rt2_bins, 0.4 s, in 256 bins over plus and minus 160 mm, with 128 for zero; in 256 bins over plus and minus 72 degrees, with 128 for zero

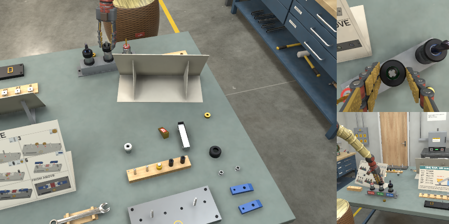R 498 -263 146, 31 -17 -94, -49 -87 0, 48. Base. Camera 1791 -471 1146, -59 26 -76, 36 93 4

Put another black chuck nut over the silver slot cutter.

0 128 128 121 128 128 128 184 128 128 128
